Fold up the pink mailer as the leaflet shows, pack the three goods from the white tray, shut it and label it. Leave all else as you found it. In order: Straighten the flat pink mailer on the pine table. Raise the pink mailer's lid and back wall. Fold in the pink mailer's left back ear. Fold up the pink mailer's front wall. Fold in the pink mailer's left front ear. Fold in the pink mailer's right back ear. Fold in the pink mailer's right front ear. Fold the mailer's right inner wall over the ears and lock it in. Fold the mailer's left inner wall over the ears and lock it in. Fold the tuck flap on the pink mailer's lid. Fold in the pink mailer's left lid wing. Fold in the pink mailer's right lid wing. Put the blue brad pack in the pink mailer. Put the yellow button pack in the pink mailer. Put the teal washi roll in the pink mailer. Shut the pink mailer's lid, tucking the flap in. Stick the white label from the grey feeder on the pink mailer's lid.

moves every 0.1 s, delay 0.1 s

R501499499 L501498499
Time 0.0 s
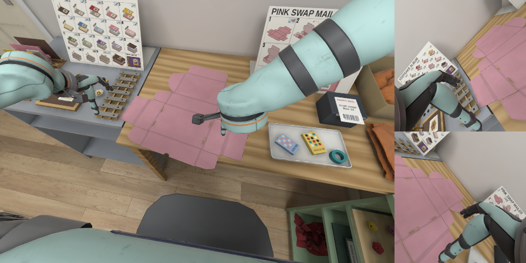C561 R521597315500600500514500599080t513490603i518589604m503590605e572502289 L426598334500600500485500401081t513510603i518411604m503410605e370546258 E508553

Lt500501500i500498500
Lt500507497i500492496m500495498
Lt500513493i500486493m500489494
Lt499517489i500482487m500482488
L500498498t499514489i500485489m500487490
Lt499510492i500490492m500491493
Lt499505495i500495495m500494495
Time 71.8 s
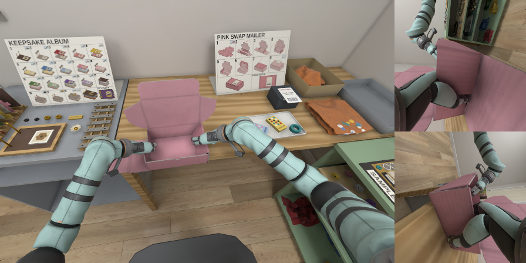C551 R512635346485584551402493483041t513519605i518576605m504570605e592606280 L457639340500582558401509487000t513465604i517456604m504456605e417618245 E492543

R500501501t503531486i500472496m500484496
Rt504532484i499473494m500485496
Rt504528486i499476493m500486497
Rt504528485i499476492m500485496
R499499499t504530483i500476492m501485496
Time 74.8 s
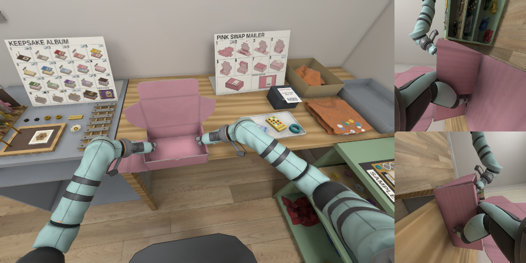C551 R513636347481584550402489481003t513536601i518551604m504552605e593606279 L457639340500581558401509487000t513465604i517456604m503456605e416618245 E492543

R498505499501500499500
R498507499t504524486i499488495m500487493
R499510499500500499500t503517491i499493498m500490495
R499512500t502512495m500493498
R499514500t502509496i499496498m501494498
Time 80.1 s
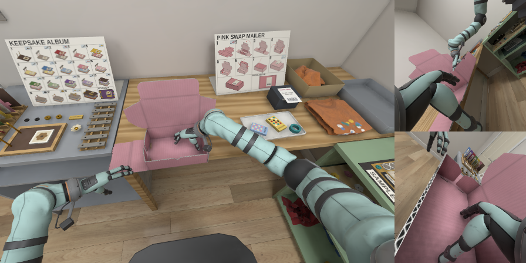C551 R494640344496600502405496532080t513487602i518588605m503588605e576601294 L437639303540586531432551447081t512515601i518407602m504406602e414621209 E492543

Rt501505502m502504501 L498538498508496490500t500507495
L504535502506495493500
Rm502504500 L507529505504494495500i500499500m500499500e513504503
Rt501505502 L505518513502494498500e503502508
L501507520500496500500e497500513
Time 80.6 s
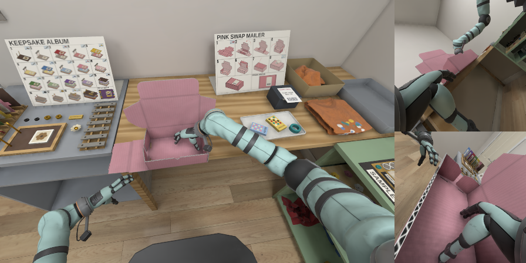C551 R494640344496600502406495532080t513489603i518588605m503589606e576601294 L437658302551572547447569451081t513526594i518396594m503396596e427625209 E492543

L499497517500498501500e493499509
Rt501506502 L499489510500498501500e491498501
L500483505
L499480504
Rm501502500 L498479508496499502500
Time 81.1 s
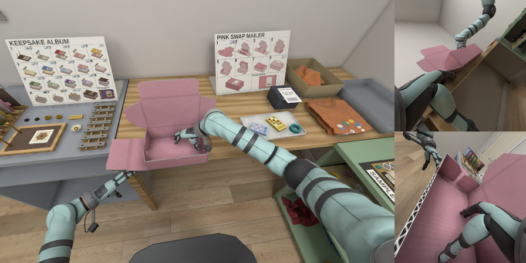C551 R494640345496600502405496532080t513488603i518588605m504590605e576601294 L437656309549572549449569449081t513526594i518396595m505396596e424624212 E492543

Rt501506502 L498478512493499506500m498498499
Rt501507502 L500478511491500509500
Rm500501501 L501479507490501510500
L501486504493501507500
Lm500499499
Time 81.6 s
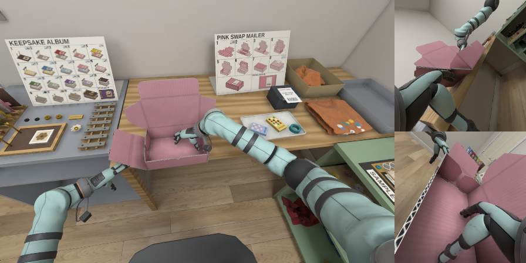C551 R495640344497600502405496532080t513488603i518588605m504590605e576601294 L436645313538584539440554441081t513526594i518396595m503395596e413621214 E492543

hold
Rt501508503 L501499500
L501497501499501501500t500498502i500503503m501502502
Rt501509503 L502488506496505504500t500493505i500509506m501508506
L503480511493509508500t500489507i500513508m501512508
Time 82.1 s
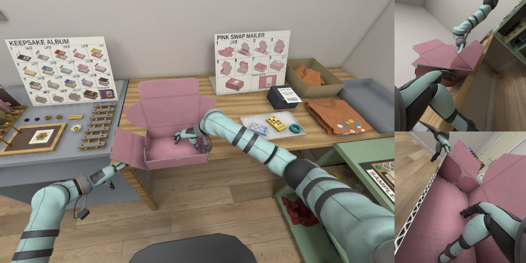C551 R494640344496600502405496532080t512488603i518588605m503590605e576601294 L436644314537586536438551440081t513525595i518397596m503396597e410620216 E492543

Rm501500501 L503478513491512511500t500490506i500515508m500513507
Rt502509503 L503479513491513511500t500492504i500513505m500513504
L504481513492513510500i500513503m500512502
L505484514494514510500t500494503i500510501m500510501
L507485515495515510500t500490503i500510500m500512500
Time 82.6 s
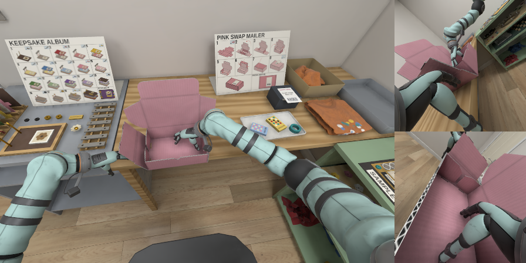C551 R495640344496600502405496532080t513489603i518588605m504590605e576601294 L438634319526595517420531449081t513513602i518416605m503414605e397611231 E492543

Rm500500501 L508483515495515509500t500489502i500505500m500505500
L508482515497513508500t500491501i500505500m500504500
Rm500499501 L509480514499511507500t500490500i500503500m500500499
L511478513500510507500t500495501i500504500m500499499e502486529
Rt501509502m502499501 L512478512501509506500t501481500i500513499m500500498e504487526
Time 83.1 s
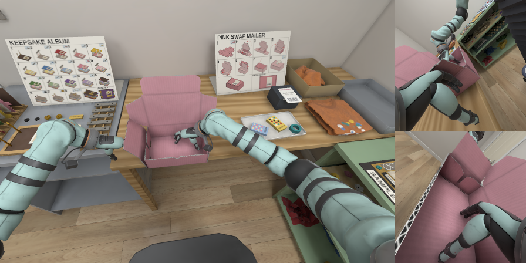C551 R495639345495600503406494532080t513490603i518588605m501591604e577601293 L441626326511599505405512472056t513499605i518426605m504434605e394599254 E492543

Rt501508502m503498502 L516480511503506503500t500496500i500501500m499491500
L516487508504504501500i500498500m499492500
Rm500499500 L516493506506503499500m499492500
L517495507507502498500m500494500
L518497507508501497500
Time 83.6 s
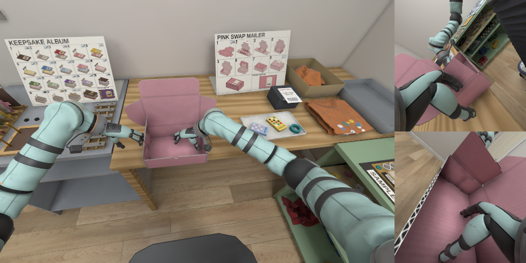C551 R494640344497600502405497532080t513490603i517588605m504591605e576600294 L447619331508599511402510481052t513493605i518429605m503429605e396597259 E492543

L518500506509501497500
Rm501498501 L518503506510501497500
Rm501497501 L518506506510501498500i500494500m500497501
L516510505509501499500i500492501m500500501
Rm501497502 L512514505509500500500i501492500m500503500
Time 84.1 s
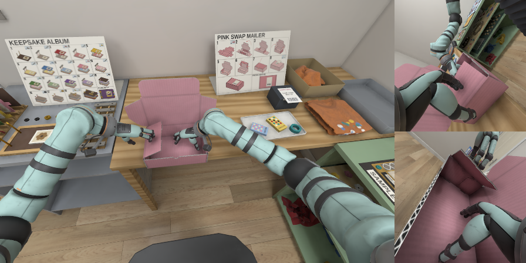C551 R495640344497600502405497532080t513490603i517588605m503591604e576600294 L456619334513595527403517486054t513494605i517432605m503424605e402603259 E492543

Rm501496502 L509517504510499503500i501494500m500504500
Rt502508502 L506518503510498506500e515516488
L503518503510497508500e514515488
L500517502510497508500e510513487
Rm501495501 L496517501509498507500i500501500e507511486
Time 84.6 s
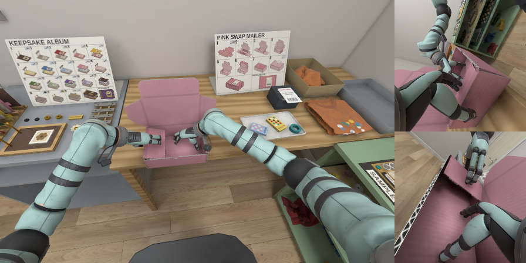C551 R494640344497600502405497532080t513490603i518588605m503591605e576600294 L459628337506590544402513487056t513494605i518424605m503427606e409611253 E492543

Rt502507502 L493515501507499505500i500502500
Rm501494502 L494509501504499503500i500504500
hold
Li500505501
Rm500493502
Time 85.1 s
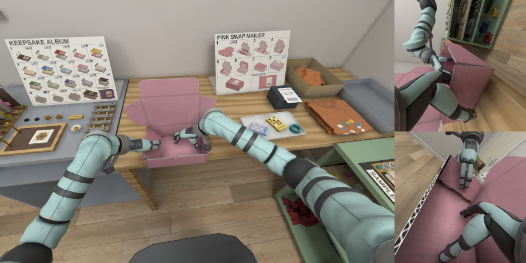C551 R494640344497600502405497532080t513490603i518588605m504591605e576600294 L457633337499585553401507486056t513494605i518424605m503427606e411615248 E492543

L500501501t500498500i500503501m500503500
Rt501506502m500493501 L499502502500501500500t500492500i499500500m500509500
L499503504t500489500i500499500m500512500
Rm501493501 L499503505500501500500t500489500m500500499
L499503505500501500500t500490500i500499500
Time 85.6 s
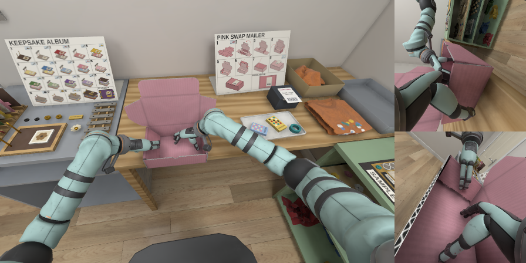C551 R494640344497600502405496532080t513490603i518588605m503591605e576601294 L457634338500585553401508487045t513486605i518425606m503433606e411614248 E492543

Rm501492502 L498503505500502501500t501494499i500506500m500504499
L499503505t502481494i499517499m500512498
L499501503500501500500t503469486i499528496m500518496
Lt504468484i499526495m500516496
L501499500t503471486i500523493m500514497
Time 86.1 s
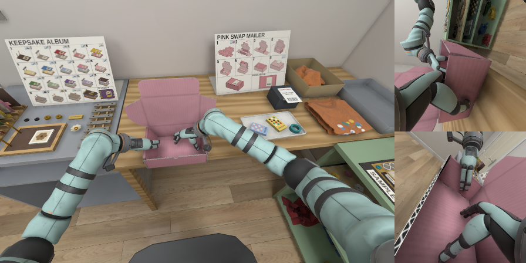C551 R494640344497600502405496532080t513490603i518588605m503591605e576601294 L456636340501584553401507490022t514471602i517437605m503439604e411614250 E492543

Lt503473487i500520494m501515497
Lt503471484i500522493m501516496
Lt504466480i499522492m501517495
Rm501492501 L502500500500499501500t504465479i499520492m500516495
L503500500t504466479
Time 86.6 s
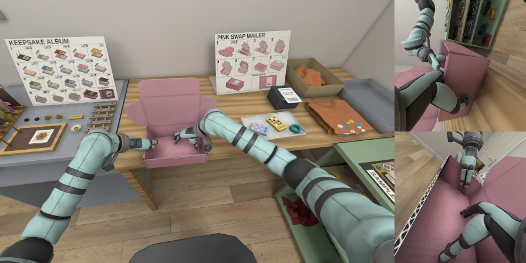C551 R494640344496600502405496532080t513489603i518588605m503590605e576601294 L456636340501584554401507490008t514468602i518448604m504448603e411614249 E492543

L505500501i499513494m500512495
L504500501t505468479
R503510499 L503500501500501499500i500513495
Rt502509503m501494502 L502500501500502497500
L501500501500502496500
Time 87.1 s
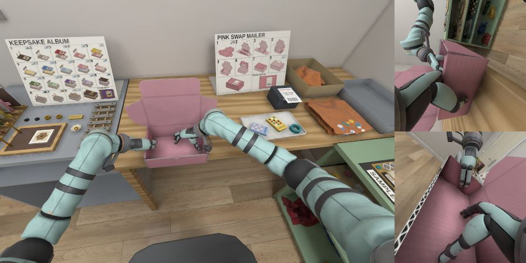C551 R495640344496600502405496532080t512488603i518588605m503589605e576601294 L456636340501584554401507490004t513466602i517450603m503450604e411614250 E492543

L501500501500502496500
Rt502510503m501494502 L501500500501502496500
Rm501494502 L501500500501503495500
L501500501501503495500m501514494
L501499501501502496500
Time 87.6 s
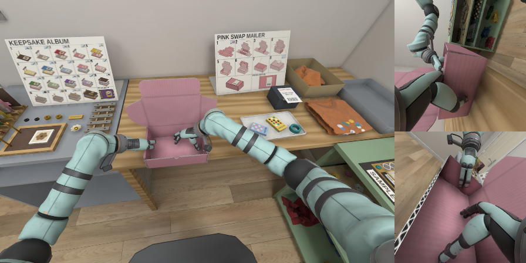C551 R494640344496600502405496532080t513489603i518588605m504589605e576601294 L455636340509583554401514494003t514465602i519450603m503449604e410614249 E492543

Rt502510503m501494502 L501499500500502496500
L500499500501503496500i498514493m502515492
Rm501495502 L500499500501503495500
hold
L500500501500500500500
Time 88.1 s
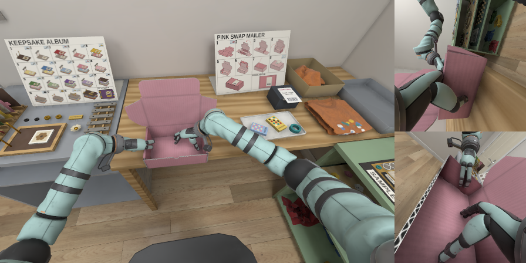C551 R494640344496600502405496532080t513489603i518588605m504589605e576601294 L455636340516582554402521498003t514465602i518450603m501450605e410614249 E492543

Rm500494502 L501500501500498503500
L502501501500497504500
L502501501500497505500
Rt501510503 L502502501500497505500t505469479i499514494m504516491
L502502501500497504500
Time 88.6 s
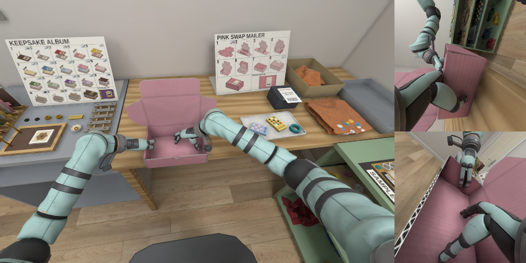C551 R495640345496600502405495532080t513489603i518588605m503589606e576601294 L455636340508584554401513494003t513465601i518449603m500449605e410613250 E492543

Rm500495501 L502502501500498503500
hold
Rm501495501
Rt502510502
L501503501t504474485i500511496m504515492
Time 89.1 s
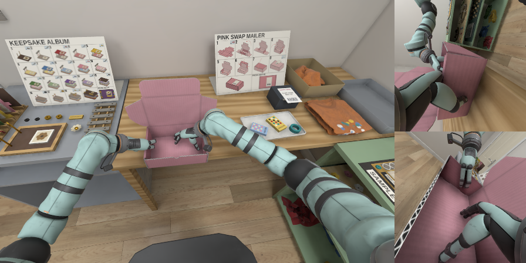C551 R495640345496600502405496532080t512489603i518588605m503589605e576601294 L455636340505584554401510492003t512465601i517449603m500449604e410613250 E492543

L501505501t502480490i500506498m504513493
L501508501t501487495i500501500m504511495
Rt502511503 L500510502t501490496i501499500m504510495
R502511499499500500500m501495501 L500513501t503492497i501502499m502505498
L500515501t502493498i501501499m501505499
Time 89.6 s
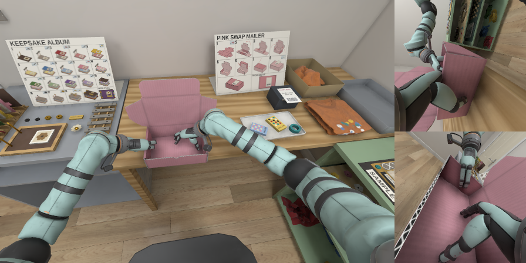C551 R494640345497600502405496532080t512490603i518588605m503590605e575601295 L455637341505584554401511492005t511465601i517448604m503448604e410613250 E492543

L500516502t502495499i500501500
R501511500 Lt503495499i500499500m501505499
Rt503509503 Lt503496499
Rm502493502 L499515502
Rt504509503 Lt503494498i500501500m500506498
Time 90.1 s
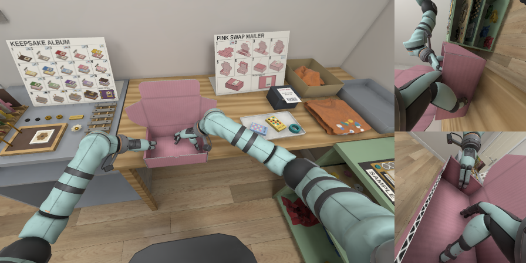C551 R494640345497600502405497532080t512490603i518588605m503591605e575601295 L455637341505585552401511491007t511467602i517447604m504449605e409613251 E492543

L499512502t503490497i500504500m500507498
L499506502t503488496i500506499
Rm502492502 L499501502t503487495m500508497
Lt503487495i500506498m500509497
Rt504508503 L500502502t503487495
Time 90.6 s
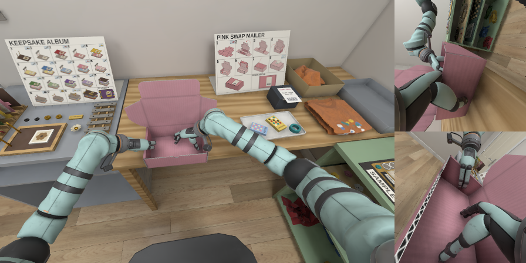C551 R494640345496600502405496532080t513490603i518588605m504590605e576601294 L455637340505585552401510492005t512466602i518449604m503449606e409613250 E492543

hold
Lt502486495m501510496
Rm501493502 B501498500
B504488500
Rt503509502 B509474500
Rt501508502m500492502 B513461500
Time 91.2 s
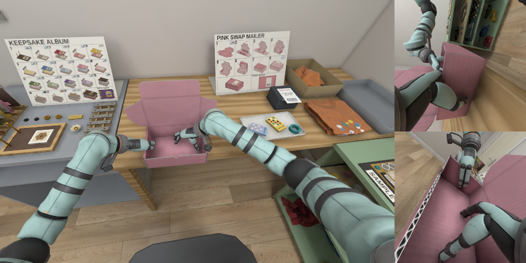C551 R496640345497600502405497532080t515491604i518588605m505591605e580601296 L456637341505584554401511492005t512467603i518450604m504450606e414613252 E492543

Rt499507501m499492501 B516452500
Rt496507502m498493501 Lt503484493i499503499m500507497 B517448501
Rt492507502 Li500502499 B516451501
Rt491508502m497495501 Lt504483493 B514458500
Rt489508501m497496501 B510470500
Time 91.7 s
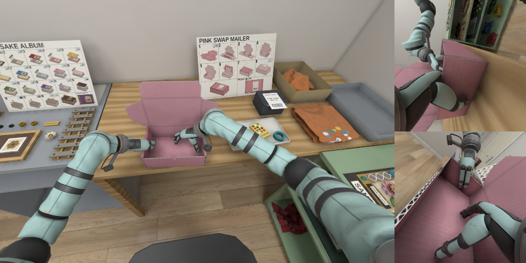C551 R494640344496600501405496532080t520490603i518588605m506588605e576600295 L454637340503584554401509491005t511468604i517451603m503451606e410613250 E492543

Rt488508501m497496501 B505485500
Rt488508501m497496501
Rt488508501m497496501
Rm498497502
Rt490510502
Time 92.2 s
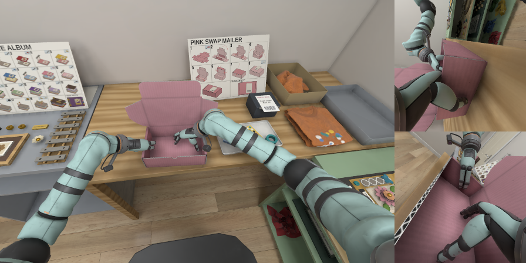C551 R494640344496600502406496533080t514488603i518588605m502587605e576601294 L455637341504584554401510491005t511467603i518449603m503449606e410613250 E492543

Rm500499502 Li499504499m501509496
Rm500500502
Rt490510502 L499502499500500499500
Rm501501502
Rm501501501
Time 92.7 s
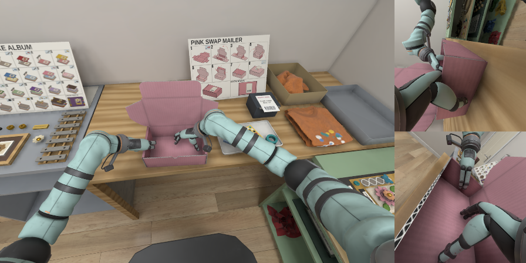C551 R494640344495600502406495533080t513489603i518588605m502587606e576601294 L455637341503584554401510491005t511467603i517449604m504449606e409613250 E492543

R500500501500500500500m501502501 L500500501500500500500
hold
Rt493508501m501502500
Rt497507501m500501499
Rt498506501
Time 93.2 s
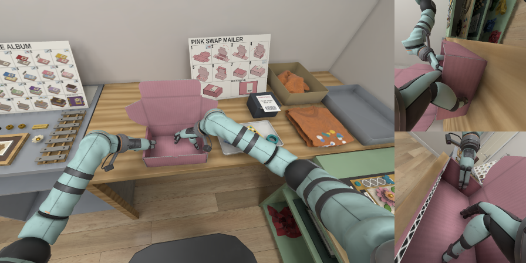C551 R494639343496600502406495534080t507492604i518588605m503589606e577601293 L455636340503584554401509490005t511467603i517450604m504449606e410613249 E492543

Rt500505501m500500499 L500498499500500500500
Rt501504501
R500501499t502503501
Rt503503501
Rt504503501 Lt503485494i500503499
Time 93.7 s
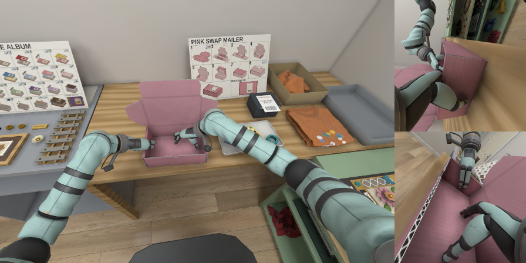C551 R494639343496600502406496533080t508492603i518588605m503590605e576601293 L455636340502584554401509490005t512467603i517449604m504449606e410613248 E492543

Rt504502501 L501499499t501493498i500501500m500504499
Rt505502501 Lt500501500i500499500m500499500
Rt506502501 Lt500501500
Rt506501501 Lt500501500i500498500m500498500
Rt507501501 Lt500501500i500497500m500498500
Lt500503499i500496500m500496499
Rt506501500 Li500498500
Rt504501500 Li500501500m500498500
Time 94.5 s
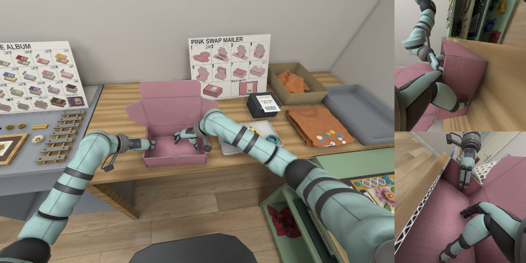C551 R494639343496600502406496533080t513490604i518588605m503590605e576601293 L455636340503584554401509490012t511470604i517446604m504446606e410613248 E492543

Lt501504501i500501501m500498500
Lt501504501m500499500
Rt501502500 Lt501504501i500499501m500500499
Rt500502500
hold
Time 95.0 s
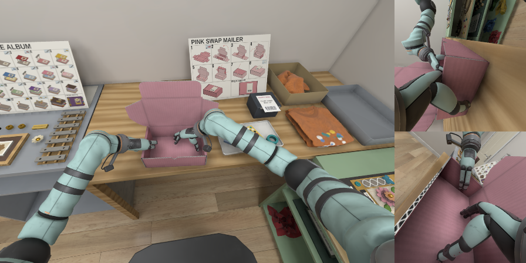C551 R494639343496600502406496533080t516490603i518588605m503590605e576601293 L455636340503584554401509490019t512476604i517445605m504444605e410613248 E492543

Rt501503500
Rt500503500 Lt501501500
Rt500504501 L500497499499501500500t501505500i501496500m500497500
R501504499 L502489498493503499500t500510500i501490500m500491500
R501506499t498504501 L503481497487503498500t500515500i500485500m500486500
R501507499t497505501 L501474493487497497500t500518500i500482500m500483500
L499470489489490496500t500519500i500481500m500482500
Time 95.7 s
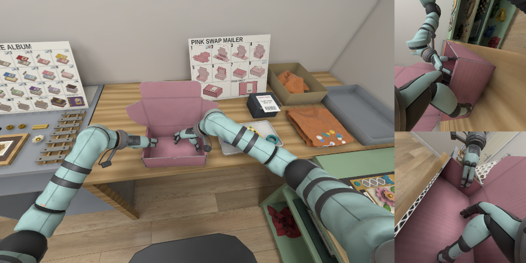C551 R494640344497600502406496533080t515489602i518588605m503590605e576601293 L456632339506589545401510492035t512484604i518437605m504437605e407609253 E492543

Rt497502501i500501500 L498468490492486495500t500519500i500482500m500481500
Rt498504501i500497501m500497500 L498469493494485494500t500519497i500482497m500481498
Rt498509502i500494502m500496501 L496473496496484493500t500518494i500483494m500481495e494498496
Rt498514503i500491502m500495501 L494477497497483492500t500517491i500483490m500483492e497502493
Rt498511503i500495501m500496501 L492480496498483491500t498517489i500481487m500483489
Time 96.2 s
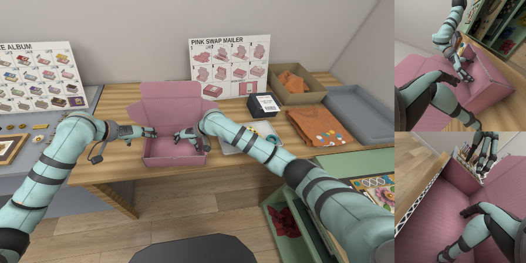C551 R494640344497600501406497533080t515489603i518585606m503589605e576601293 L454616334506594533409518463081t513515601i518408603m504406603e401605253 E492543

Rt498508502i500499500m500497501 L491483494499484491500t500514490i500484488m500486490
Ri500503500m500498501 L493486491499484491500t501509492i500490490
Rt498506502i500504499m500499500 L496487490499483491500i500495495
Rt498505501 L499487491499483492500i500498498
Rt498504501i500503499 L504487492499484492500e510511491
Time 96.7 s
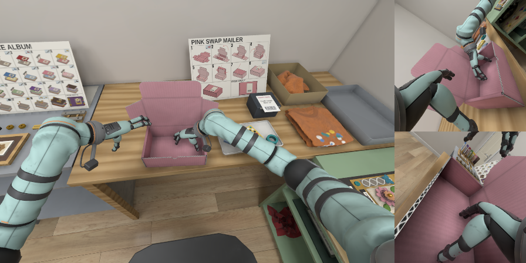C551 R494640344497600502406496533080t515489603i518584606m503589605e576601293 L451608330511594533427530439081t513531590i518390590m504390592e399607246 E492543

Rt498503501m501500501 L509484494500484491500m500500499e515513496
Rt498503501i500504499 L513481497501484492500e518512502
L515480502505485493500e522512505
Rt498502501i500503499m500501500 L516477506510485494500e528514505
L517475508512486495500e532514508
